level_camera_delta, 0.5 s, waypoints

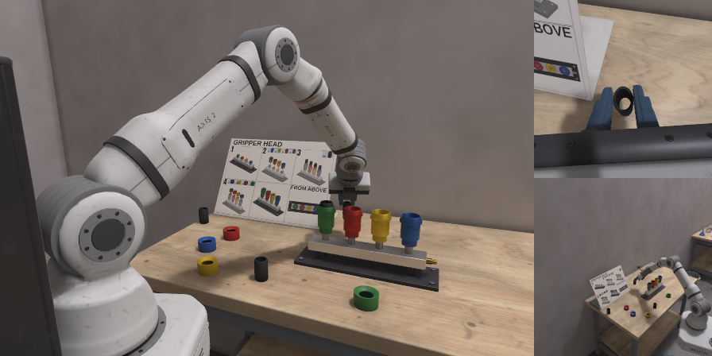R 236 321 1039, 11 74 66, 99 -1 -16, 23. Camera 432, 0 23 97, 100 2 0

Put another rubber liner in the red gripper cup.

R474387328500475500498
